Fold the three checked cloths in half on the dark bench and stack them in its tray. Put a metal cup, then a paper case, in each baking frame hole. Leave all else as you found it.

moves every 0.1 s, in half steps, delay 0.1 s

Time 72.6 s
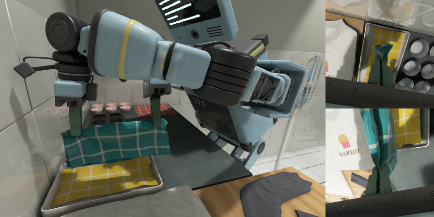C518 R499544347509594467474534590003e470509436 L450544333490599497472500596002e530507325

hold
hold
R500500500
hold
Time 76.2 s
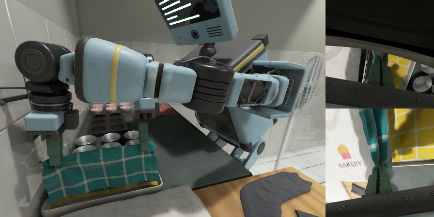C518 R491557337510594467474534590003e474517430 L443557323490599497473500596002e524513331

R499506504 L497506503
R498510508 L498510506496500499500
R497510510 L498512508
R497512512498500499500 L497512512496500499500
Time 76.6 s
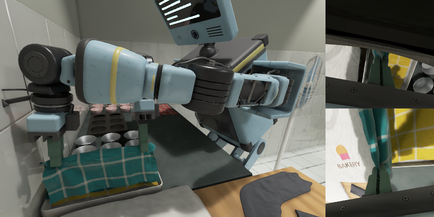C518 R491559339510594467474534590003e473518432 L443559324490599495473502596002e524514331

R496514513e485504516 L496514513494500498500
R495518515 L495516517492500498500
R495518517 L494518519492500498500
R494520521499500498500 L494520521494500498500
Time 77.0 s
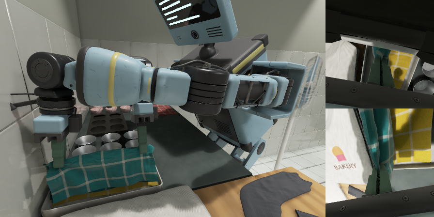C518 R490562342510594466474535590003e469520435 L442562327492599490473507596002e523515333

R493522523 L493522523494500498500
R493524525498500499500 L491524522492498498500
R493526525 L491524524492500498500
R492528527 L492526527492500498500
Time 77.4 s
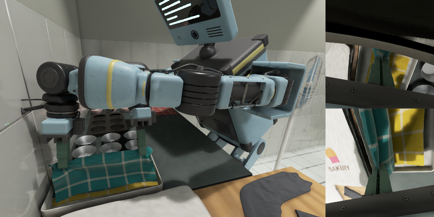C518 R488567347510593465474537589003e465523441 L440567332494599485473513595002e520517337

R492528527498500499500 L492528527492500500500
R492528527 L492530527492500500500
R493528525 L493528525492500498500
R493530523e488514526 L493528525492500498500
